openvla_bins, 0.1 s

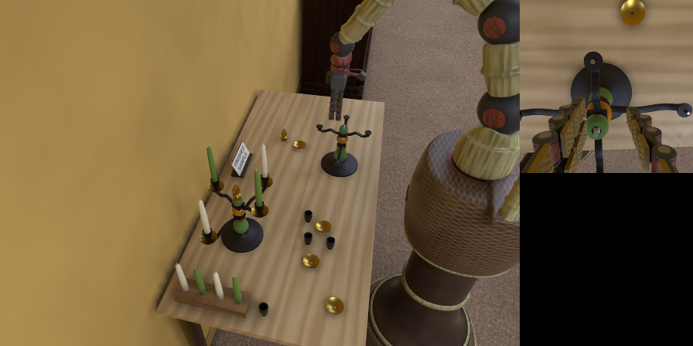R 295 -239 1532, 5 72 70, 26 -68 68, 44. Base. Camera 1177, -5 -71 -70

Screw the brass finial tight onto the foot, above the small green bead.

113 123 139 128 126 126 84 128 128 128
